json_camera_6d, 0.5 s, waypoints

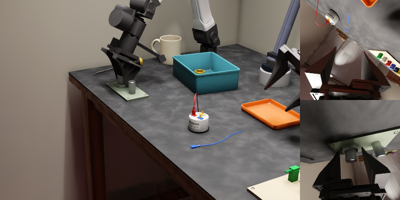R -85 -65 1557, -43 89 13, 46 34 -82, 64. L 317 -7 1189, -81 59 -5, 53 68 -50, 75. Camera 569, 0 -92 -39
{"right": {"position": [-0.085, -0.065, 1.557], "rotation": [0.776, 0.295, 0.557, 0.461, 0.336, -0.821], "gripper": 0.064}, "left": {"position": [0.317, -0.007, 1.189], "rotation": [0.262, 0.431, 0.863, 0.531, 0.682, -0.502], "gripper": 0.075}}

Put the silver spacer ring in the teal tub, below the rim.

{"right": {"position": [-0.086, -0.060, 1.560], "rotation": [0.778, 0.292, 0.556, 0.459, 0.341, -0.821], "gripper": 0.045}, "left": {"position": [0.317, -0.007, 1.189], "rotation": [0.263, 0.431, 0.863, 0.531, 0.682, -0.502], "gripper": 0.075}}
